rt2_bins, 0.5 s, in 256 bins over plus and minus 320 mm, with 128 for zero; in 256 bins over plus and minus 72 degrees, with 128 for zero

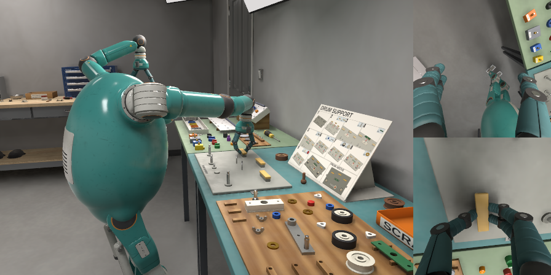R 562 11 29, -8 3 -100, -94 34 8, 15, tips 0 -16 143, 12 16 145, -12 16 145. L 260 542 327, 0 2 -100, 65 -76 -2, 126, tips 0 75 145, 12 -74 147, -12 -74 147. Base. Camera -333 -1211 469, 48 84 -24, 87 -50 -2

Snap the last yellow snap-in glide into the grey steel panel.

0 128 128 124 128 128 128 255 128 128 128 128 128 128 128 128 128 128 128 128 128 128 128 0 128 128 128 128 128 128 128 128 128 128 128 128
